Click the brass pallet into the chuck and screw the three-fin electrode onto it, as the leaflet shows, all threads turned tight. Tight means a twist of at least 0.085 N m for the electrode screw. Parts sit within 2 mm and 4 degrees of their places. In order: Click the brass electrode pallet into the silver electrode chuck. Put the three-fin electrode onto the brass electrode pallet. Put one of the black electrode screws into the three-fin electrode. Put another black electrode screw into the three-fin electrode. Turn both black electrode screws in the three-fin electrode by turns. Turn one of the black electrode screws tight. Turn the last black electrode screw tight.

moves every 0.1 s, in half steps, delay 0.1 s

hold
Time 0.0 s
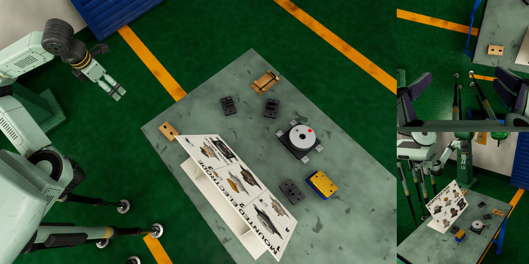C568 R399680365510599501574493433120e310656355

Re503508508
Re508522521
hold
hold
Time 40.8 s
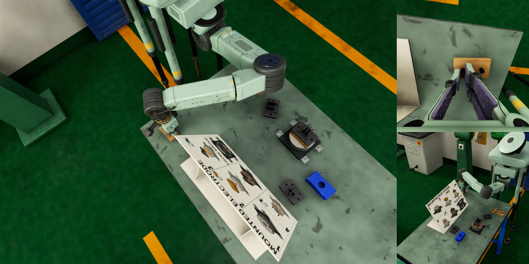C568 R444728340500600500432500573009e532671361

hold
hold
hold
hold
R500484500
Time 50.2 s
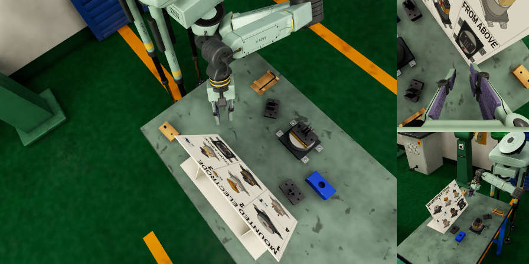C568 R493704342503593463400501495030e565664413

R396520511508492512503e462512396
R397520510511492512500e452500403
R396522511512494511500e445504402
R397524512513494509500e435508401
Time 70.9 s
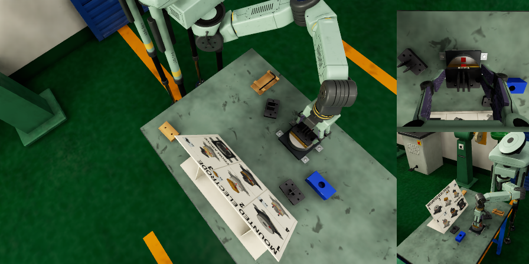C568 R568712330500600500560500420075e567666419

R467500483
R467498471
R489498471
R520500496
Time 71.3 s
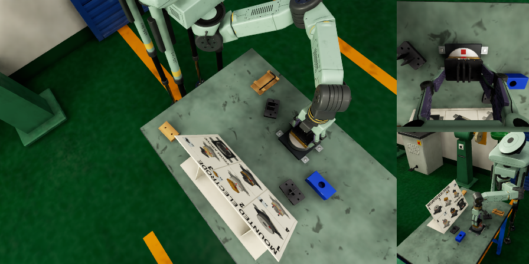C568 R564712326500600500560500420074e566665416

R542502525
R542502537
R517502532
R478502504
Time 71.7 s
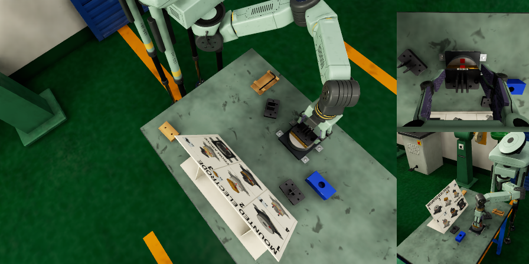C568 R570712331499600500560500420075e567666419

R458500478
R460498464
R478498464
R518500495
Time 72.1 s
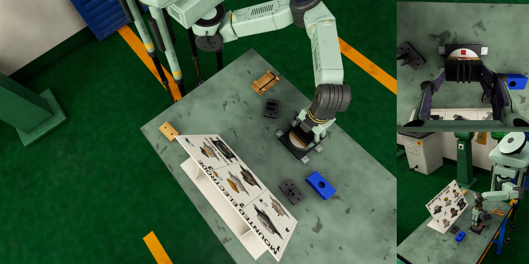C568 R565712327501600500561499420074e566665417

R542502525
R545502540
R520502534
R482500505
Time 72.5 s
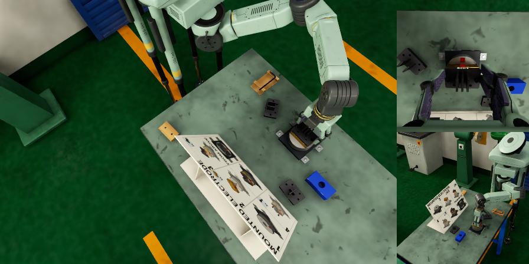C568 R569712331500600500560500420075e567665419

R458498478e497500473
R461502465
R481502467
R518500495
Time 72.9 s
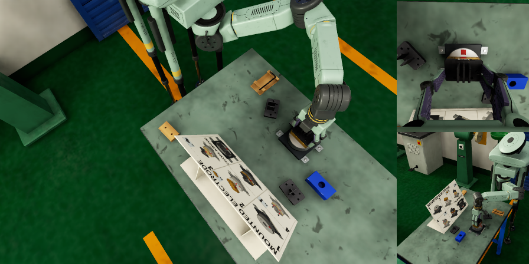C568 R564712326501600500560499420075e567665417

R542500522
R543500539
R522500536
R482500505
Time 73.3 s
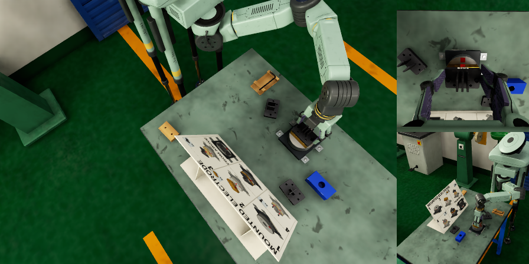C568 R569712331499600500560500420075e567666419

R458500478
R460500464
R481502464
R517502493
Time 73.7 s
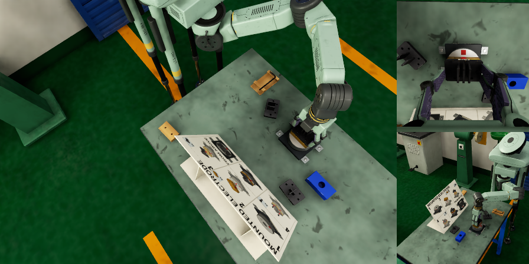C568 R564712326500600500560500420074e567665417

R541502523
R543502539
R519500533
R479500505
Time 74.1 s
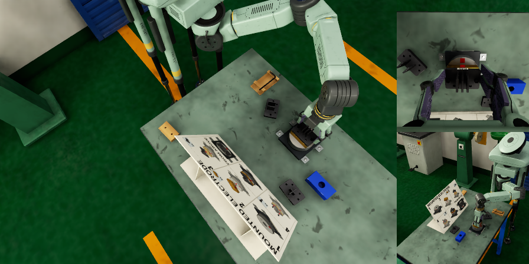C568 R570712331500600500560500420074e567665419

R458498478
R461502465
R481502464
R519500493
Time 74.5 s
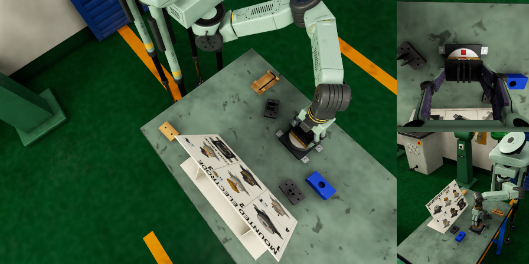C568 R564712326501600500560499420074e566664417

R541500521
R542500537
R522500536
R482500508
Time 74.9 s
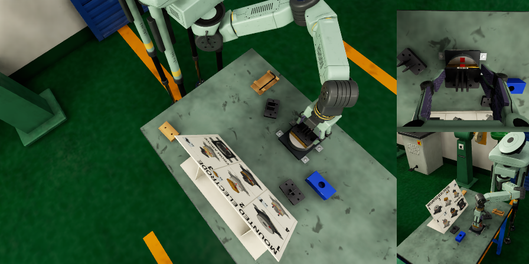C568 R569712330500600500560500420075e567665419

R458500478e496502475
R461502462
R483502466
R519500493
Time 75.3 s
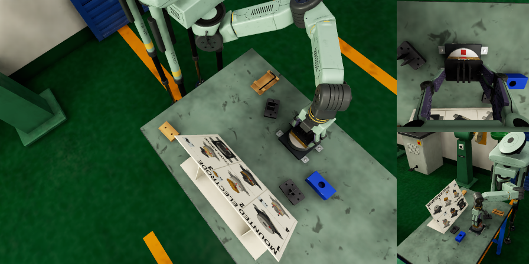C568 R564712326500600500560500420075e567665417

R542498522
R542500537
R520500534
R485500508
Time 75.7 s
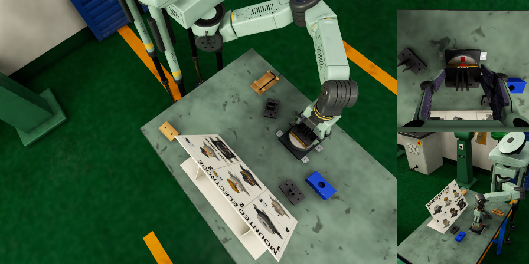C568 R569712331499600499560500420075e567666419

R459500479
R460502464
R483502466
R519502493
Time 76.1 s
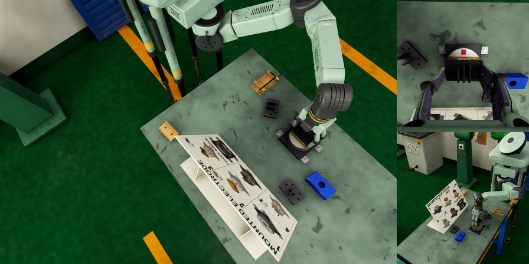C568 R564712326499600500560500420074e567665417

R542500522
R542500537
R520500534
R481500507
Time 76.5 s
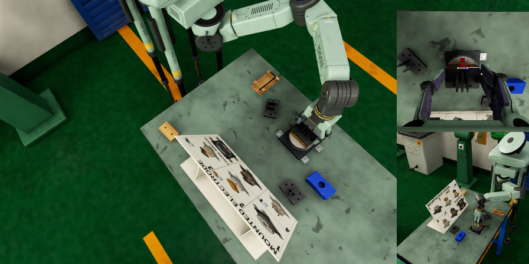C568 R569712331500600500560500420075e567665419

R458500478
R463502464
R484502467
R519500493
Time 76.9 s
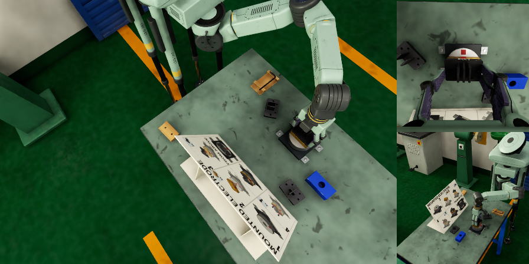C568 R564712326501600500560499420075e566664417

R539500519
R537500525
R515500516
R502500507
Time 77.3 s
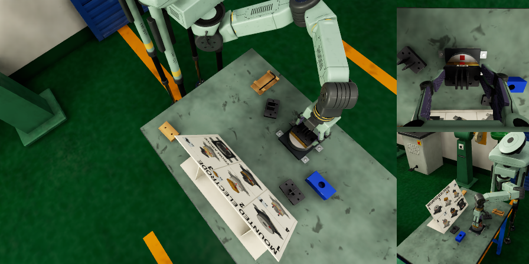C568 R568712329499600500560500420074e567665418

hold
hold
hold
R500484500
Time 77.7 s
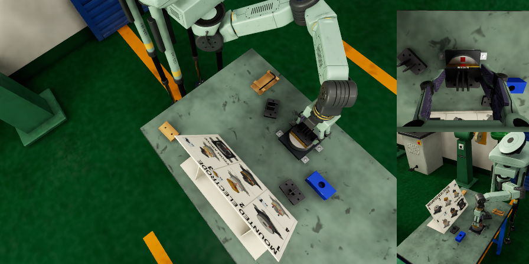C568 R568712330500600500560500420074e567665419

R500466500500502500500e495492493
R499458499500516500500
R501460496500530500460
R503470494500534500460
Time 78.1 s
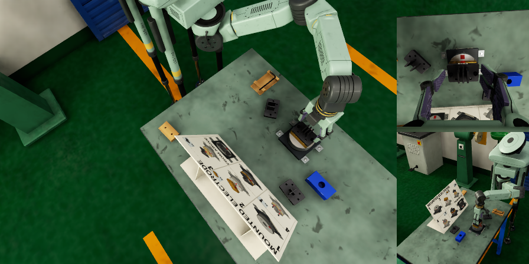C568 R568707329500600500555500417074e566663418

R504482490500534500460
R505492488500536500460
R505498486501538499460
R506500487501536499465
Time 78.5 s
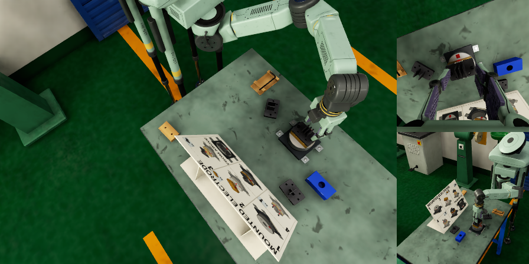C568 R569702327500600500529500404049e565663415

R505502486500536500500
R506502487500536500500
R504500487500536500500
R504500487500534500500
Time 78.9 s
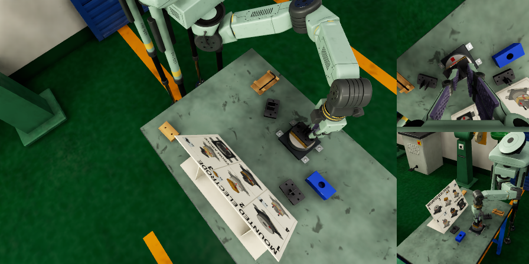C568 R570702324500600500501500400018e565665411

R505500486500536500500
R505504486500536500500
R505506488500534500500
R504504493499520499500
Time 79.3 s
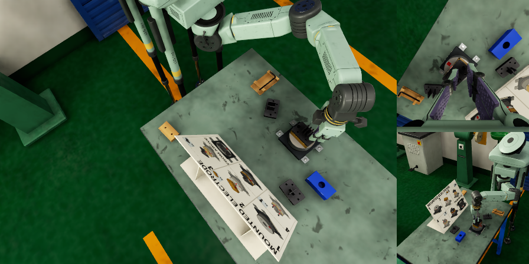C568 R571702321500600501474501403018e565667408

R501500496499506499500
hold
R500500500500500500496
hold
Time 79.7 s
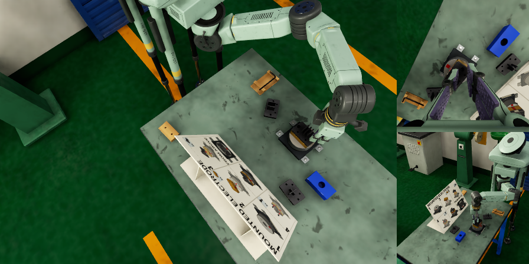C568 R572703321500600500468500405018e565667407

hold
hold
R500502500
R500518500
R500536500
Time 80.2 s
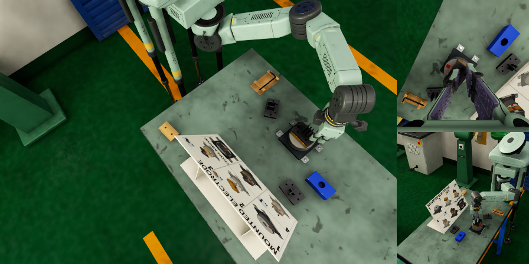C568 R572703321500600500468500405014e565667407

R500542500
R500536500
R500520500
hold
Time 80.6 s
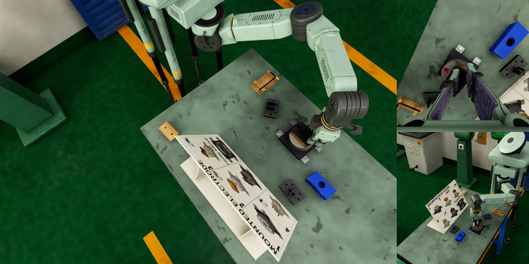C568 R572711320500600500468500405014e567671408

hold
R501500501500500500486
hold
hold
hold
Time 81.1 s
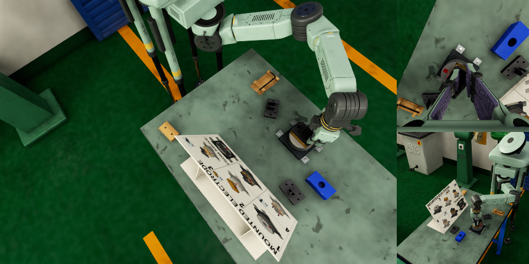C568 R572711321500600500469500405010e567671408

hold
hold
hold
hold
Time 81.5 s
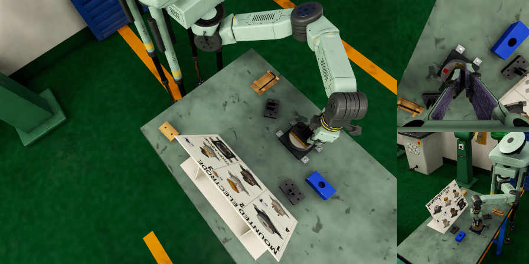C568 R572711321500600500468500405008e567671408

R499500499500512500500
R499500499500526500500
R499500499500536500500
R497500497500542500500
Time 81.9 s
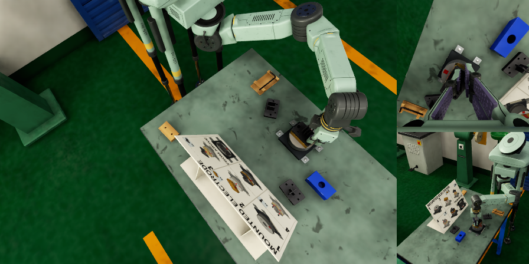C568 R572711321500600500460500408008e567672408

R497500497500546500500
R497500497500546500500
R497500497500546500500
R497500497500546500500
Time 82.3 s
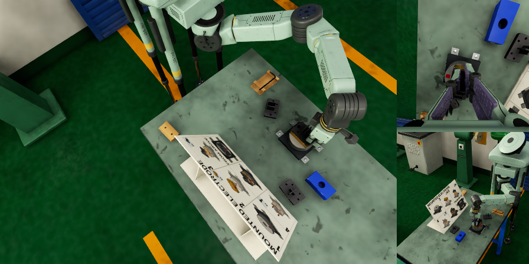C568 R571711320501600500436500423008e567673407

R499500499499540501500
R499500499499532501500
R499500499500518500500
hold
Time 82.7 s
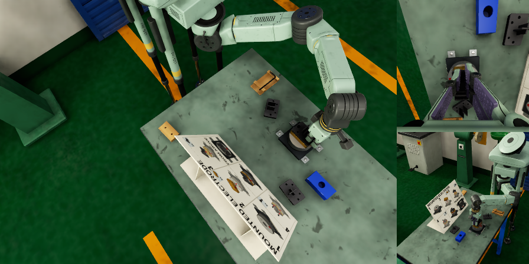C568 R571711320500600500415500448009e567674407

R500500500500502500500
hold
hold
R499500499500500500510
R499500499500500500505
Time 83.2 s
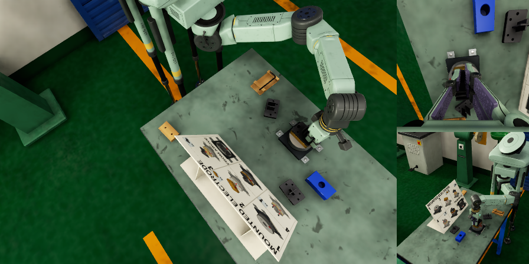C568 R571711320500600500413500451009e567674407

hold
hold
hold
hold
R501482501
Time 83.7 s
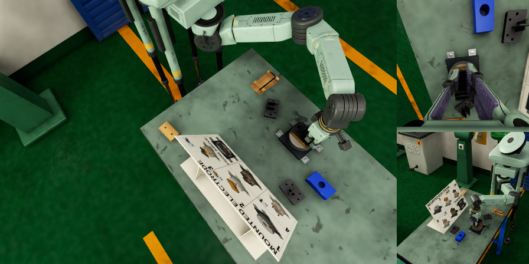C568 R571711320500600500413500451014e567674407

R501464501
R500456500
R497458500
R488472513501498501500e499492507
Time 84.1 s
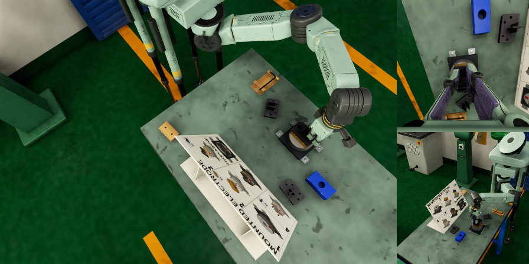C568 R571704320500600500413500451014e566671406

R478486531e508500526
R466496550500496500500
R459500560500494500500
R462502554500494500500
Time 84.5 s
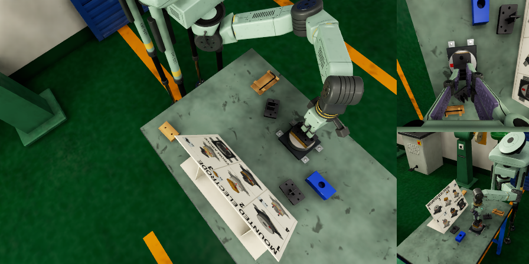C568 R566701326500600500414500449014e567670412

R471508541501494501500
R484526521
R495542506
R500544500
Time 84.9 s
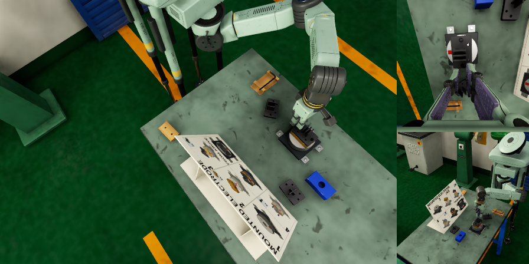C568 R560705335500600500416500446014e569670420

R500538500
R500522500
hold
hold
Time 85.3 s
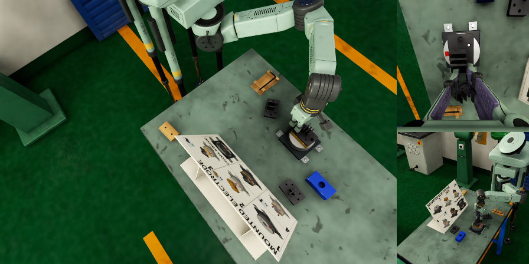C568 R560712335500600500416500446014e571674421

R500500500500500500486
hold
hold
hold
hold
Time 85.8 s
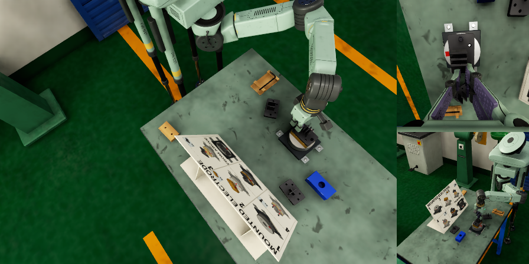C568 R560712335500600500416500446009e571674421

hold
hold
hold
R500498500500514500500e497490506
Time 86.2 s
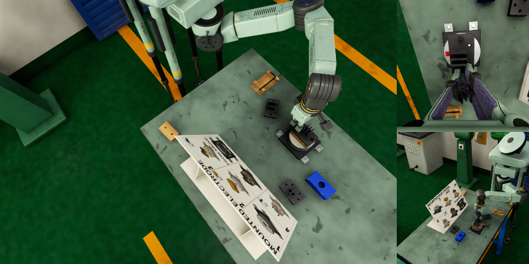C568 R560712335500600501416500446008e571674421

R500498500500528500500e495482509
R501500501500536500500
R501500501500542500500
R501500501500546500500
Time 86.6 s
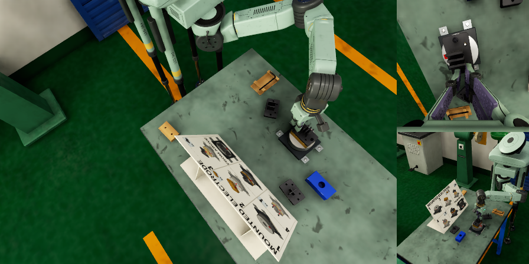C568 R560712335500600500407500464008e570672422

R501500499500544500500
R501500499500544500500
R501500499500546500500e499496501
R501500499499542501500e495480509
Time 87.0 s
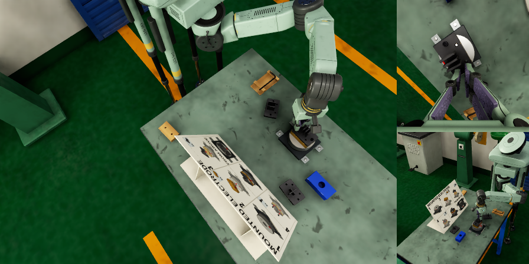C568 R561712335500600501400500496008e571674422

R501500499500534500500
R500500497500518500500
R500500497
hold
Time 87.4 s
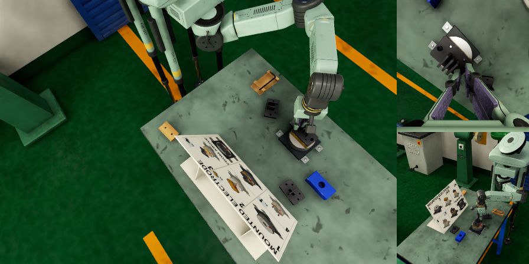C568 R561712336500600501401500516008e570672422

hold
R500500497497502500510
R500500497497502500505
hold
hold
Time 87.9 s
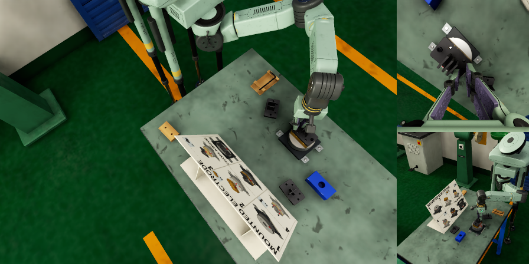C568 R561712335500600500401500517014e570672423

hold
hold
R500482500
R499462501500500500505
R493444507497500497500
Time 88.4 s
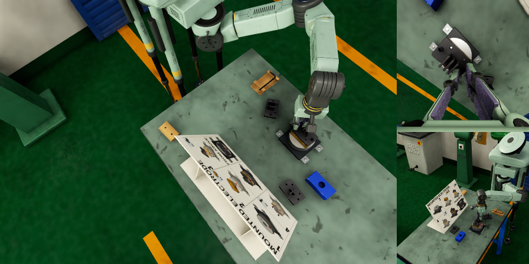C568 R561709335500600500401500517014e570672423

R488434513493498493518
R477426528485500487500
R470430540478500483523
R466432544475500480500
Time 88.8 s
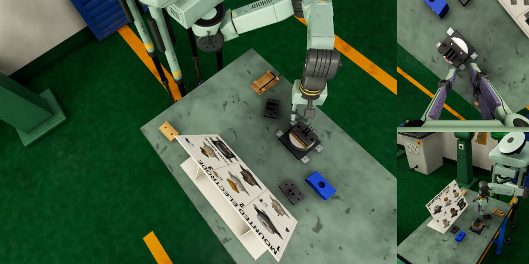C568 R557694340507599491402509516033e568665427

R468438541478500483513
R475452531482500487500
R484468521488500492500
R493486510
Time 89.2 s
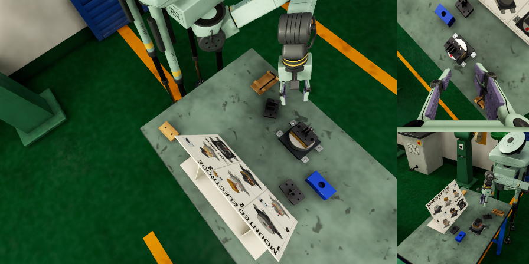C568 R551682348519595476404523514050e565659441

R497496503
R500500500500500500500
hold
hold
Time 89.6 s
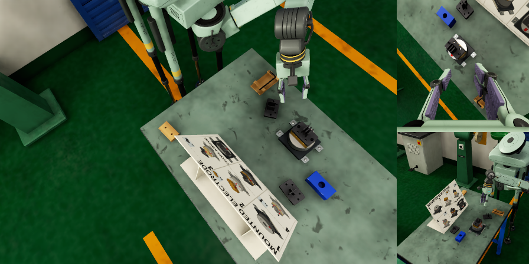C568 R551681348520595475404524513050e565659443

hold
hold
hold
hold
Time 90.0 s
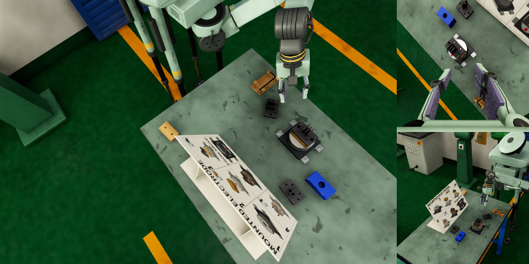C568 R551681348520595475404524513050e565659443

hold
hold
hold
